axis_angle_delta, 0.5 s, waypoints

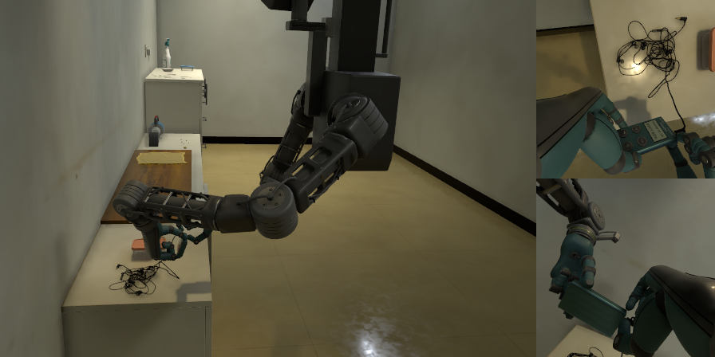R 482 80 154, 74 20 -64, 66 -5 75, 8, tips 18 31 106, 18 63 108, 6 44 74, -10 40 66. L 487 157 155, -80 -47 -37, -38 -9 92, 25, tips 18 -20 124, 15 -75 125, 6 -45 62, -10 -43 56. Base. Camera 452 1412 715, -15 -95 -28, -99 15 4

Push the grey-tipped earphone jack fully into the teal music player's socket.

right position: -0.3 -0.8 0.2; gripper: 0.9; thumb: 0.0 0.0 0.0; index: 0.0 0.0 0.0; middle: 0.0 0.0 0.0; ring: 0.0 0.0 0.0
left position: 0.1 0.1 -0.1; gripper: 1.0; thumb: 0.1 -3.5 -1.2; index: 0.5 3.6 -1.3; middle: 0.0 0.0 0.1; ring: 0.0 0.0 0.0
base: 0.0 0.0 0.0
